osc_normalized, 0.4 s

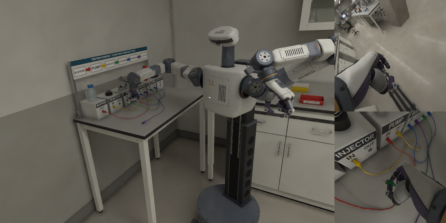R 376 -632 992, 42 4 -91, -68 -64 -35, 0, tips 18 36 105, 18 57 107, 6 45 62, -10 42 56, -22 41 51. L 303 439 1193, 9 -1 -100, 0 -100 1, 13, tips 17 -27 107, 18 -67 108, 7 -44 74, -10 -40 66, -21 -39 60. Base. Camera 1082 827 1546, -54 -76 -37, -80 60 -6

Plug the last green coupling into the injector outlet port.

[-0.064, -0.288, -0.152, 0.096, -0.085, -0.453, 1.00, 0.000, 0.000, 0.000, 0.000, 0.000, 0.000, 0.000, 0.000, 0.000, 0.000, 0.000, 0.000, 0.000, 0.000, 0.000, 0.000, 0.000, 0.000, 0.000, 0.000, 0.000, 0.72, 0.000, 0.000, 0.000, 0.000, 0.000, 0.000, 0.000, 0.000, 0.000, 0.000, 0.000, 0.000, 0.000, 0.000, 0.000, 0.000, 0.000, 0.000]
